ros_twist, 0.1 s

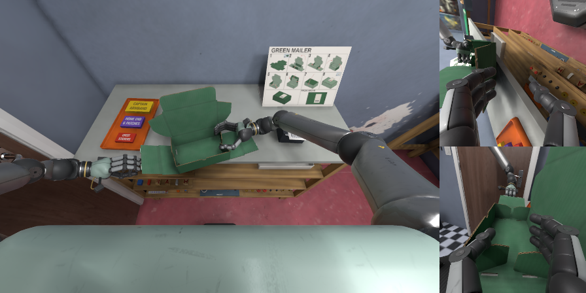R 527 1 908, -28 96 -7, 93 29 21, 60, tips 0 -40 145, 23 37 147, 0 37 147, -23 38 147. L 401 365 857, 25 -81 -53, -17 51 -85, 58, tips 0 39 145, 23 -37 146, 0 -37 147, -23 -37 147. Base. Head 0 57. Camera 121 2 1466, 54 0 -84, 0 -100 0

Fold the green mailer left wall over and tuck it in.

right_twist: {linear: {x: 0.000, y: 0.000, z: 0.000}, angular: {x: 0.00, y: 0.00, z: 0.00}}
right_gripper: {position: 0.062}
right_thumb: {thumb_x: 0.000, thumb_y: 0.011, thumb_z: 0.000}
right_index: {index_x: 0.000, index_y: 0.000, index_z: 0.000}
right_middle: {middle_x: 0.000, middle_y: 0.000, middle_z: 0.000}
right_ring: {ring_x: 0.000, ring_y: 0.000, ring_z: 0.000}
left_twist: {linear: {x: 0.005, y: -0.011, z: -0.022}, angular: {x: -0.05, y: -0.02, z: 0.01}}
left_gripper: {position: 0.059}
left_thumb: {thumb_x: 0.000, thumb_y: 0.000, thumb_z: 0.000}
left_index: {index_x: 0.000, index_y: 0.000, index_z: 0.000}
left_middle: {middle_x: 0.000, middle_y: 0.000, middle_z: 0.000}
left_ring: {ring_x: 0.000, ring_y: 0.000, ring_z: 0.000}
cmd_vel: {linear: {x: 0.000, y: 0.000}, angular: {z: 0.00}}
head: {pan: 0.00, tilt: 0.00}
